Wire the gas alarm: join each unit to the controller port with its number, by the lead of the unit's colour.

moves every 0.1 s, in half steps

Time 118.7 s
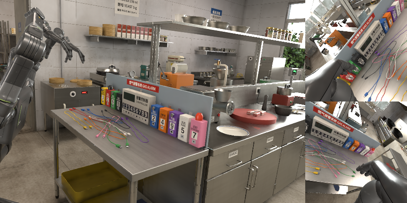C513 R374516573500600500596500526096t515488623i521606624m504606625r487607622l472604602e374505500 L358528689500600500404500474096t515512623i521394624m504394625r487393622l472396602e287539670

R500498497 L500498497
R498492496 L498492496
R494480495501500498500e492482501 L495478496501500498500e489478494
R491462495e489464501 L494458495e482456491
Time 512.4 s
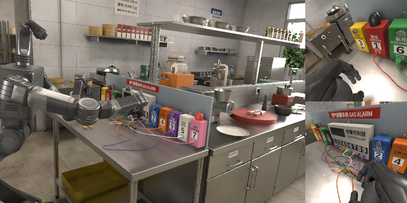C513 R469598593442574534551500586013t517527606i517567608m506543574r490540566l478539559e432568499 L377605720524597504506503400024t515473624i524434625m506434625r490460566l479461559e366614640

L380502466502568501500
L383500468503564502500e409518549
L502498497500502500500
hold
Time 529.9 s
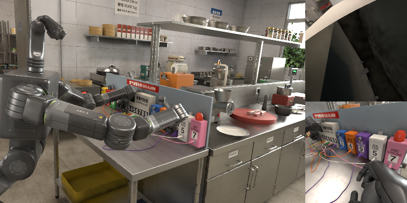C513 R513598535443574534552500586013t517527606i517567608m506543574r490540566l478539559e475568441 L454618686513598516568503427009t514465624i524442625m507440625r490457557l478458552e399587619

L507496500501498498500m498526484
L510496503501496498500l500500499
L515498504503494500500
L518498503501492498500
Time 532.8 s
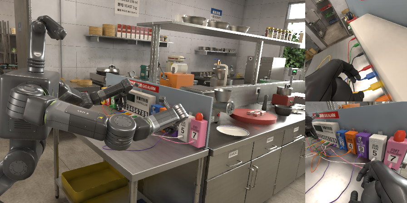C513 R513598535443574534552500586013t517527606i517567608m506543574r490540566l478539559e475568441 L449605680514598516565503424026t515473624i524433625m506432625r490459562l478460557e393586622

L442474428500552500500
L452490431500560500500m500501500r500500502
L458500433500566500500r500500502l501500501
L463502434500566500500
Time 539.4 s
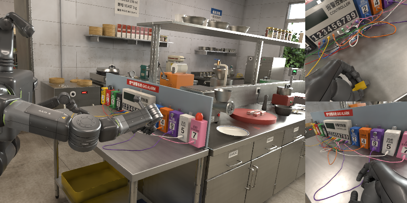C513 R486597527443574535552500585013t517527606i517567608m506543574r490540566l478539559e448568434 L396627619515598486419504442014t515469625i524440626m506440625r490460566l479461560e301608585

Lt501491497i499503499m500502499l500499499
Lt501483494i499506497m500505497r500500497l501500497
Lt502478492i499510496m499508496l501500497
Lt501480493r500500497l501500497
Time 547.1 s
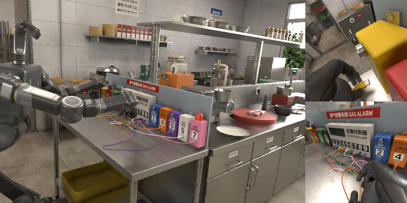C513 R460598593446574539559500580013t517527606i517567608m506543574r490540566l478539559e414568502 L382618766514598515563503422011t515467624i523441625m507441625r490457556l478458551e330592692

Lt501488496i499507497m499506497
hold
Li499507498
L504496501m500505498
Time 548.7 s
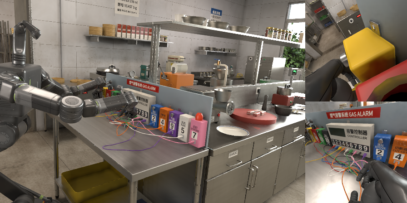C513 R460598592446574539559500580013t517527606i517567608m506543574r490540566l478539559e414568503 L388618770514598515564503423011t514467624i523441625m506441624r490457556l478458551e338589692

Lt504476491i498512496m500511495
L501498498501498498500t506461480i497520491m499519490r500500501l500500501
Lt509451468i495526486m498524485
L504498498t509451467i495526486m499524485
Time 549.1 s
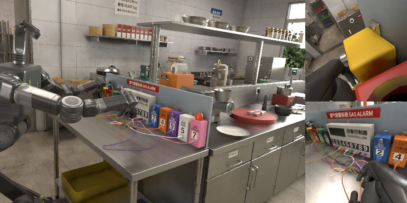C513 R460598592446574539559500580013t517527606i517567608m506543574r490540566l478539559e414568503 L388618770514598516564503423009t514466624i525442625m505441624r490457557l478458551e338589692

L506496499500498500500t510450467i494526486m500525485r500500499
L510496500500496500500i494527486l500500499
L513498503500494500500
L513498503501494498500
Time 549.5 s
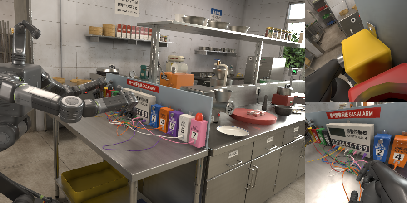C513 R460598592446574539559500580013t517527606i517567608m506543574r490540566l478539559e414568503 L389618770513598516567503426009t514466624i524442625m505441624r490458556l478458551e341588692

L518498503501494498500
L521498506501494498500
L522500507501494498500
L524500505500494497500
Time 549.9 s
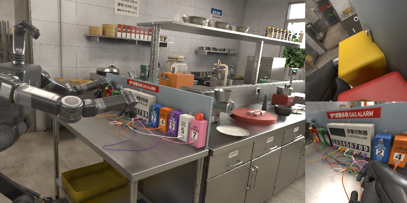C513 R460597592446574539559500581013t517527606i517567608m506543574r490540566l478539559e414568503 L390618771512598517570504429009t512465624i524442625m505440625r490458556l478458551e346585691

L525500504500494497500t511450466r499499500
L525500504
L522500501502502497500
L508498499502512497500
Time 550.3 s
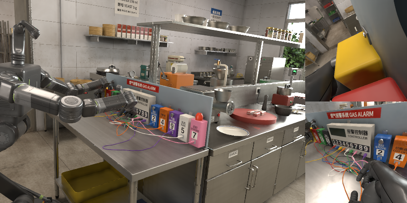C513 R460597592446574539559500581013t517527606i517567608m506543574r490540566l478539559e414568503 L391618772511598516573503431008t508464623i523442625m505440625r489457556l478458551e349583691

L498498496502520497500
L495498496
hold
L502498497498504499500
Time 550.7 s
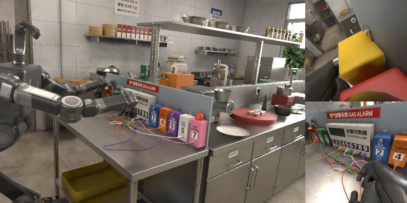C513 R460598592446574540560500580013t517527606i517567608m506543574r490540566l478539559e414568503 L391618772513598516567503426009t511465623i524441625m505440625r489457556l478458551e343587692

hold
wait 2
Lt505471487i497515494m500514493
Lt499500500i500501500m500501500
L500496497t500501500i500499500m500499500
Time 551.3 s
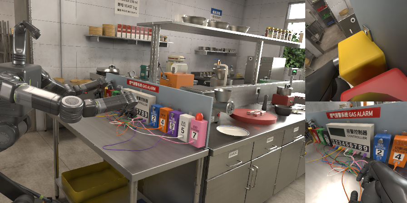C513 R460598592446574540559500580013t517527606i517567608m506543574r490540566l478539559e414568503 L390617772513598516566503425011t511466624i524441626m506440625r489457556l478458551e343586692

Lt500501500i500499500m499499500
Lt501501499i500498499m500499499
L498494496t500502500i500498500m500498500
L495480494t502507500i500494500m500493500r500502503l501501503
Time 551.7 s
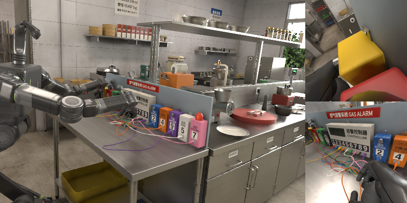C513 R460598592446574539559500580013t517527606i517567608m506543574r490540566l478539559e414568502 L391618771514598516566503425015t511468623i524438625m505437625r489457556l478458551e343587692

L489462489t503505501i500493500m501492500r500501503
L473442476i500496500m501496500r500502506l501502506e465496513
L454430462t502500501i500500499m501502500r500500504l500501504
L437424451i500502500r500500502l500500503
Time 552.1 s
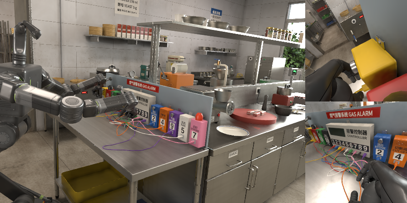C513 R460598592446574540559500580013t517527606i517567608m506543574r490540566l478539559e414568502 L388610769514598516566503425027t514473624i524432626m506431625r490459561l478460556e337586694

L429426445r500500502l500500502
L433438449t501500500
L443450456r500500502e439492511
L448460463r500500502l501500501e412448529
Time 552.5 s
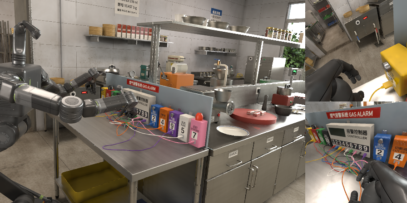C513 R460598592446574540559500580013t517527606i517567608m506543574r490540566l478539559e414568502 L375597759514598516566503425024t515473625i524434625m506434625r490459564l478460558e325588695

L452462463e396416536
L458464465r500501501e407412529
L463468466e431428518
L465468470r500501501e441436510
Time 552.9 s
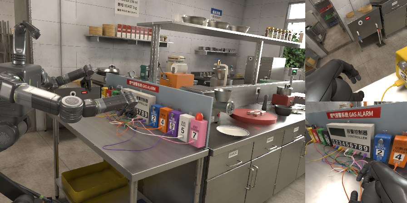C513 R460597593446574539559500581013t517527606i517567608m506543574r490540566l478539559e414568503 L367592753514598516566503425024t515473625i524434625m506434625r490459565l479460559e307573701

L465468470e448442505
L466470472e449448501
L466472472e456452499
L477480480e473466499
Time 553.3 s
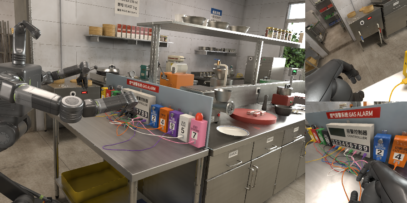C513 R460598592446574540559500580013t517527606i517567608m506543574r490540566l478539559e414568503 L361586748514598516566503425024t515473625i524434625m506434625r490460566l479460559e298563701

hold
hold
hold
hold
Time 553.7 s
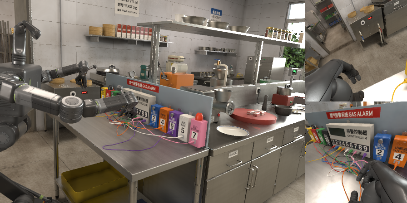C513 R460598592446574539559500580013t517527606i517567608m506543574r490540566l478539559e414568503 L359585747514598516566503425024t515473625i524434625m506434625r490460566l479460559e296561701

hold
hold
L496496499
hold
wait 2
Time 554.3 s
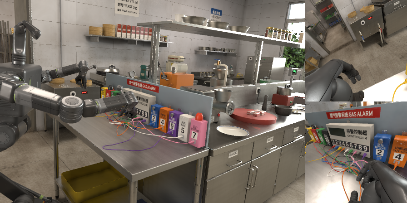C513 R460598592446574539559500580013t517527606i517567608m506543574r490540566l478539559e414568503 L359585747514598516566503425024t515473625i524434625m506434625r490460566l479460559e296561701

hold
hold
hold
hold
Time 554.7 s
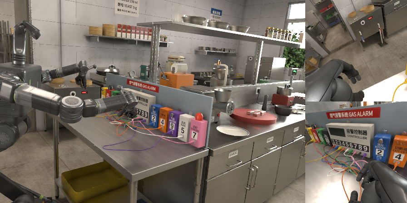C513 R460598592446574539559500580013t517527606i517567608m506543574r490540566l478539559e414568503 L359585747514598516566503425024t515473625i524434625m506434625r490460566l479460559e296562701

hold
hold
hold
hold
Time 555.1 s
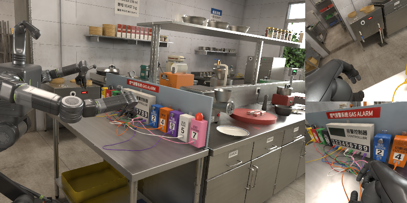C513 R460598592446574539559500580013t517527606i517567608m506543574r490540566l478539559e414568503 L359585747514598516566503425024t515473625i524434625m506434625r490460566l479460559e296562701

done
